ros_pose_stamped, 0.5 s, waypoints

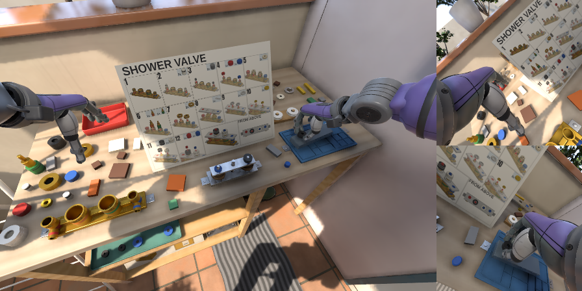R 560 -267 62, -1 0 -100, 94 33 -1, 18, tips 15 31 124, 24 63 126, 6 64 125, -10 43 56. L 445 285 178, 0 0 -100, -100 0 0, 96, tips 15 12 123, 21 -106 124, 4 -106 125, -13 -107 122. Base. Head 0 52. Camera 173 0 488, 62 0 -78, 0 -100 0
right_pose: {position: {x: 0.5599, y: -0.2665, z: 0.0617}, orientation: {x: -0.578, y: -0.816, z: 0.001, w: 0.004}}
right_gripper: {position: 0.0178}
right_thumb: {thumb_x: 0.0147, thumb_y: 0.0305, thumb_z: 0.1242}
right_index: {index_x: 0.0241, index_y: 0.0627, index_z: 0.1256}
right_middle: {middle_x: 0.0059, middle_y: 0.0638, middle_z: 0.1252}
right_ring: {ring_x: -0.0099, ring_y: 0.0429, ring_z: 0.0556}
left_pose: {position: {x: 0.4446, y: 0.2849, z: 0.1777}, orientation: {x: 0.707, y: -0.707, z: 0.000, w: 0.000}}
left_gripper: {position: 0.0960}
left_thumb: {thumb_x: 0.0151, thumb_y: 0.0120, thumb_z: 0.1231}
left_index: {index_x: 0.0211, index_y: -0.1057, index_z: 0.1242}
left_middle: {middle_x: 0.0040, middle_y: -0.1062, middle_z: 0.1253}
left_ring: {ring_x: -0.0125, ring_y: -0.1069, ring_z: 0.1215}
base: {forward: 0.0000, left: 0.0000, turn_left: 0.000}
head: {pan: 0.001, tilt: 0.902}

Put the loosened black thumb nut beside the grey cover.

right_pose: {position: {x: 0.5605, y: -0.2666, z: 0.0462}, orientation: {x: -0.579, y: -0.815, z: 0.001, w: 0.000}}
right_gripper: {position: 0.0024}
right_thumb: {thumb_x: 0.0177, thumb_y: 0.0445, thumb_z: 0.1202}
right_index: {index_x: 0.0227, index_y: 0.0557, index_z: 0.1235}
right_middle: {middle_x: 0.0059, middle_y: 0.0569, middle_z: 0.1224}
right_ring: {ring_x: -0.0099, ring_y: 0.0422, ring_z: 0.0564}
left_pose: {position: {x: 0.4446, y: 0.2850, z: 0.1779}, orientation: {x: 0.707, y: -0.707, z: 0.000, w: 0.000}}
